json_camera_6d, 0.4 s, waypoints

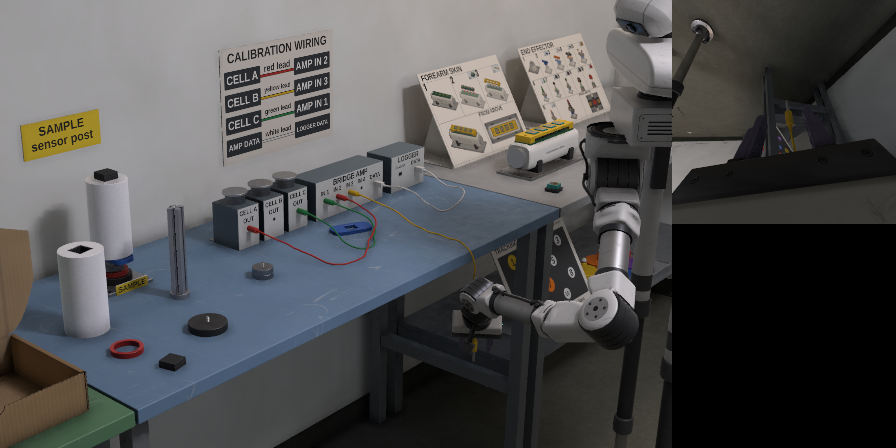R 330 286 2470, 8 58 81, -99 -3 12, 49. Base. Camera 1759, 0 -94 -34
{"arm": {"position": [0.330, 0.286, 2.470], "rotation": [-0.098, 0.812, -0.575, -0.992, -0.032, 0.124], "gripper": 0.049}, "base": [0.000, 0.000, 0.000]}

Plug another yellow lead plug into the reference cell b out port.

{"arm": {"position": [0.332, 0.292, 2.517], "rotation": [-0.099, 0.811, -0.576, -0.992, -0.032, 0.125], "gripper": 0.034}, "base": [0.000, 0.000, 0.000]}
